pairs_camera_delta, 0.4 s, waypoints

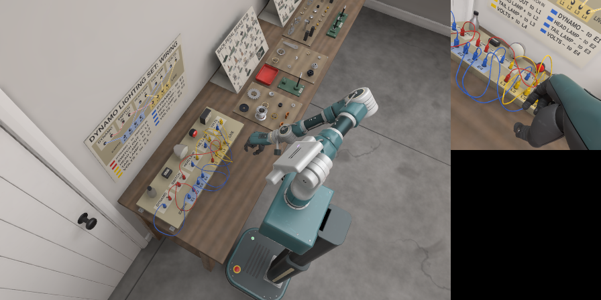R 123 7 1539, -27 55 79, -92 -39 -4, 13, tips 15 27 124, 15 67 125, 6 43 74, -10 40 66, -22 39 60. Base. Camera 1482, 2 -46 -89

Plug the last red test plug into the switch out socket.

position x=+83 y=-24 z=+14 rotation rx=-23.8 ry=+4.2 rz=+12.1 grip=+1 thumb thumb_x=+0 thumb_y=-1 thumb_z=+0 index index_x=+0 index_y=+0 index_z=+0 middle middle_x=+0 middle_y=+0 middle_z=+0 ring ring_x=+0 ring_y=+0 ring_z=+0 little little_x=+1 little_y=+1 little_z=-1 | base forward=+0 left=+0 turn_left=+0.0
